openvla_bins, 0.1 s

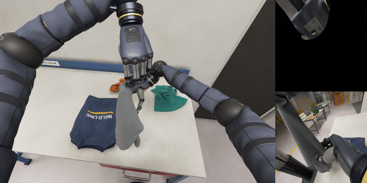R -25 80 534, -10 99 -11, -99 -10 4, 28, tips 15 25 124, 21 67 125, 4 69 125, -13 68 122, -27 70 109. L -21 -38 365, 1 69 72, -17 -71 69, 0, tips 22 -44 122, 21 -61 127, 4 -52 124, -12 -50 122, -27 -53 110. Base. Head 6 49. Camera 1603, 0 -66 -75

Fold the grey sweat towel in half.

128 128 128 128 128 128 54 128 129 128 128 127 128 128 127 128 128 127 128 128 127 128 128 128 128 128 128 128 0 128 128 128 128 128 128 128 128 128 128 128 128 128 128 128 128 128 128 128 128
